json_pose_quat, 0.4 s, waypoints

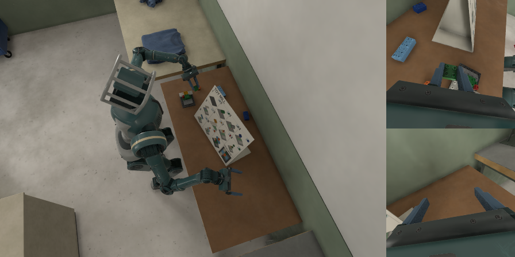R 455 -504 189, 81 -33 -48, -37 -93 1, 110. L 433 226 101, 19 -73 -65, -97 -26 0, 30. Base. Camera 147 -725 1503, 11 42 -90, 96 -29 -2
{"right": {"position": [0.455, -0.504, 0.189], "rotation": [0.101, 0.845, -0.157, 0.501], "gripper": 0.110}, "left": {"position": [0.433, 0.226, 0.101], "rotation": [0.255, 0.720, -0.554, 0.330], "gripper": 0.030}, "base": [0.000, 0.000, 0.000]}

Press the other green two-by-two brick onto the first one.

{"right": {"position": [0.455, -0.505, 0.189]}, "left": {"position": [0.373, 0.242, 0.091], "rotation": [0.300, 0.639, -0.645, 0.293], "gripper": 0.000}}
